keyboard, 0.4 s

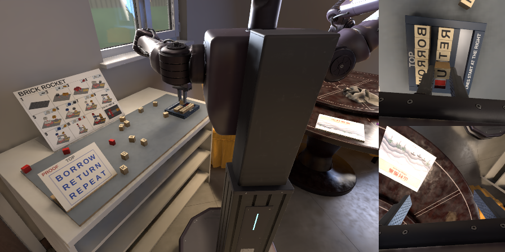R 644 304 923, 0 100 0, -100 0 -3, 110. L -47 501 1088, 0 100 -1, -83 0 56, 25. Base. Camera 582, -1 53 85, 100 1 0

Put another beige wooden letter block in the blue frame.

R> a1 L> d3 f2 w3 x25
